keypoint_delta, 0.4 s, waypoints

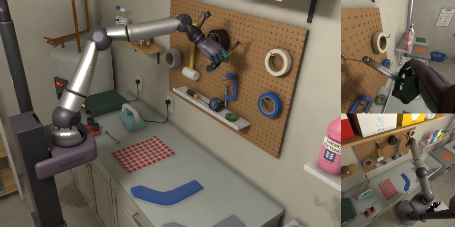R 234 475 1301, 50 81 31, 56 -2 -83, 7, tips 17 31 107, 18 61 108, 6 45 63, -10 43 56, -22 42 51. Camera 1183, 1 50 87, 100 -2 0

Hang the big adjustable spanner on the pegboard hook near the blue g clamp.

R511585507566412536558412548t501509496i502489494m500500500r500499500l501500500
